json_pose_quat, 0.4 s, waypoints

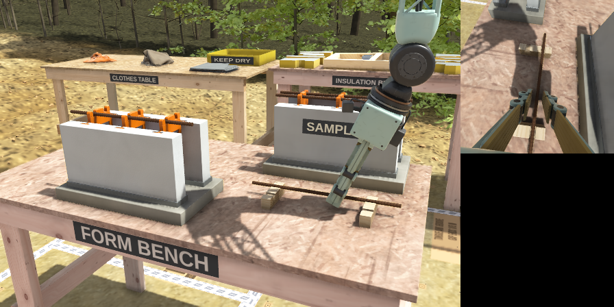R 531 -549 740, 38 0 -92, 1 -100 0, 30. Base. Camera 336 414 1185, 42 -84 -33, -90 -44 -3
{"arm": {"position": [0.531, -0.549, 0.740], "rotation": [0.001, -0.981, -0.004, -0.195], "gripper": 0.030}, "base": [0.000, 0.000, 0.000]}

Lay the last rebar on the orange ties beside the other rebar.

{"arm": {"position": [0.530, -0.549, 0.740], "gripper": 0.002}}
